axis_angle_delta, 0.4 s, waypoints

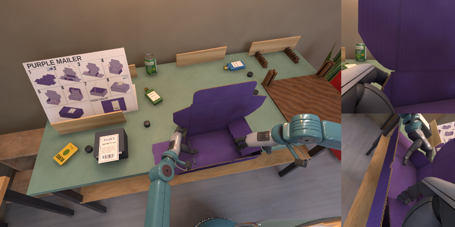R 381 -116 870, 8 -22 -97, 44 88 -16, 95, tips 15 -7 124, 21 102 126, 4 104 125. L 487 99 826, 24 -75 -62, -96 -9 -27, 95, tips 20 4 123, 22 -107 124, 4 -105 125. Base. Camera 143 228 1517, 59 -8 -81, -18 -98 -4

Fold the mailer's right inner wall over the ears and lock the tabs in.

right position: -1.0 0.8 -0.1; rotation: 0.02 0.00 -1.00 15.2; gripper: 9.1; thumb: 0.0 0.0 0.0; index: 0.0 -0.3 0.0; middle: 0.0 -0.8 0.1
left position: -0.1 -0.1 -0.6; rotation: 0.79 -0.56 -0.24 0.8; gripper: 9.6; thumb: -1.2 0.1 -0.1; index: 0.1 -0.4 -0.2; middle: 0.1 0.0 0.1
base: 0.0 0.0 0.0
